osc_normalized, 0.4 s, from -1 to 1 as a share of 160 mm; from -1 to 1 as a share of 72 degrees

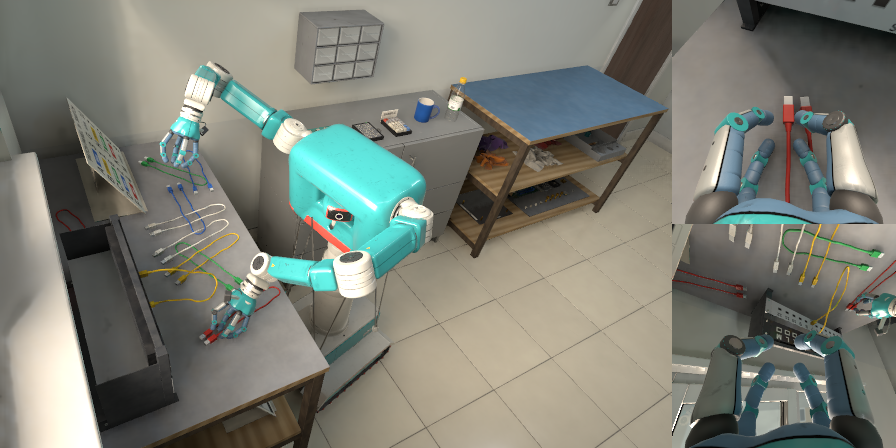R 482 -300 322, 54 19 -82, 30 86 40, 36, tips 0 -25 123, 25 0 123, 0 24 123, -24 0 124. L 595 82 24, 73 4 -69, 53 -66 53, 36, tips 0 25 123, 24 0 124, 0 -24 123, -24 0 123. Base. Camera 1057 760 1164, -60 -46 -66, -70 70 14

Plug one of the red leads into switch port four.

[0.000, 0.000, 0.000, 0.000, 0.000, 0.000, 0.43, 0.000, 0.000, 0.000, 0.000, 0.000, 0.000, 0.000, 0.000, 0.000, 0.000, 0.000, 0.000, 0.014, -0.060, 0.066, 0.000, 0.000, 0.000, 0.42, 0.000, 0.000, 0.000, 0.000, 0.000, 0.000, 0.000, 0.000, 0.000, 0.000, 0.000, 0.000, 0.000, 0.000, 0.000]
